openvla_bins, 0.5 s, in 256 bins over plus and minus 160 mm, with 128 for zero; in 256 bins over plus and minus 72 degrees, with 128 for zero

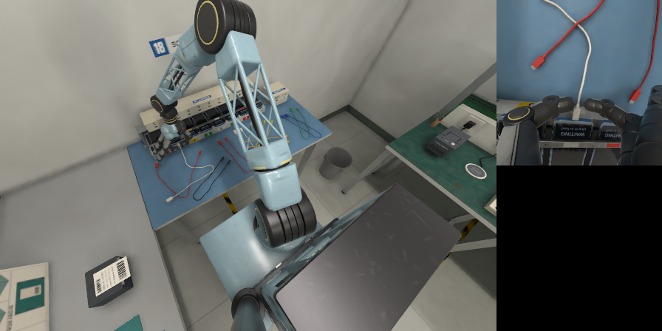R -377 -100 983, -5 64 77, -77 46 -43, 14, tips 0 -20 158, 30 123 159, 0 18 160, -30 122 160. Base. Camera 1631, 0 -53 -85

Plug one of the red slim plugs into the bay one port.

129 125 121 128 128 128 28 128 127 128 128 128 128 128 128 128 128 128 128 128 128 128
